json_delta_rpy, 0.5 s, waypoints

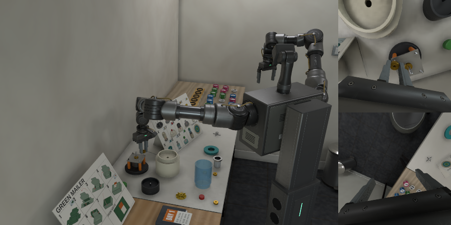R 517 -326 382, 0 0 -100, 0 100 0, 110. L 475 565 110, 0 0 -100, -22 98 0, 22. Base. Camera -1043 1169 1092, 81 -41 -42, -45 -89 0

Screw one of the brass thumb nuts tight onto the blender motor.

{"right": {"position": {"x": -0.1, "y": -0.2, "z": 0.0}}, "left": {"position": {"x": 0.1, "y": 0.1, "z": -8.3}, "grip": 0.00}, "base": {"forward": 0.1, "left": 0.0, "turn_left": 0.0}}
